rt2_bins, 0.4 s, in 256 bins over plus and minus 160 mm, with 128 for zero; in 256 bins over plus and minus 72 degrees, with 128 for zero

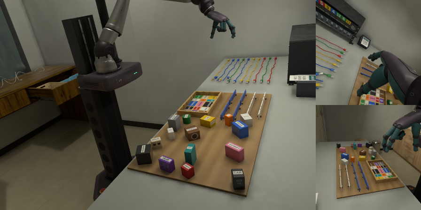R 527 407 1078, 0 0 -100, 100 0 0, 96, tips 15 -12 123, 24 105 124, 6 106 125, -10 39 71, -21 38 66. Base. Camera 1042 -815 1300, -60 70 -40, 80 58 -17

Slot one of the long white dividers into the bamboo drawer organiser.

0 128 128 133 128 128 128 48 128 137 129 128 116 129 128 118 128 128 129 125 128 129 126 128 128 128
